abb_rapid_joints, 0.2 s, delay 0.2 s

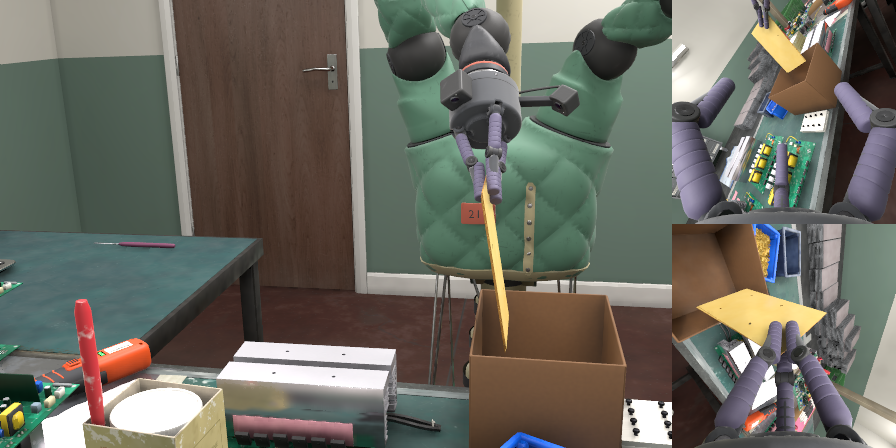R joints -17 31 41 58 95 -20 -32, 771 3 1045, 77 9 -63, 56 38 73, 6. L joints 39 43 13 84 72 78 11, 594 296 993, 52 -85 -7, -81 -47 -34, 102. Torso joints 244. Camera 1592 39 1236, -93 -24 -27, -24 97 -4
T_ROB_R: MoveAbsJ [-16.8,30.7,41.0,58.3,95.0,-20.2,-32.2], vmax, fine, tool0;
T_ROB_R: g_MoveTo 5.9;
T_ROB_L: MoveAbsJ [38.9,42.7,12.7,83.6,72.3,77.6,10.8], vmax, fine, tool0;
T_ROB_L: g_MoveTo 102.0;
Set_torso [244.4];

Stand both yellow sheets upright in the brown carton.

T_ROB_R: MoveAbsJ [-13.6,33.5,57.9,42.4,81.5,-17.9,-20.2], vmax, fine, tool0;
T_ROB_R: g_MoveTo 0.3;
T_ROB_L: MoveAbsJ [38.9,42.7,12.8,83.6,72.3,77.6,10.7], vmax, fine, tool0;
